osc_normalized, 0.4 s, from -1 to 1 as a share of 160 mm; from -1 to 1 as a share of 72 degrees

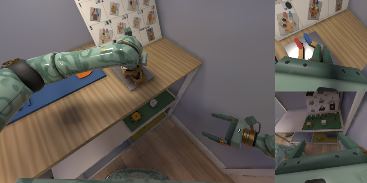R 381 -344 697, 55 65 -52, 77 -64 2, 110. L 619 19 877, 69 -8 -72, -11 -99 0, 12. Base. Camera 194 1 1236, 57 1 -82, 2 -100 0

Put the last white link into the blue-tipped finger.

[0.000, 0.000, 0.000, 0.000, 0.000, 0.000, -1.00, 0.000, 0.000, 0.000, 0.000, 0.000, 0.000, 0.61, 0.000, 0.000, 0.000]
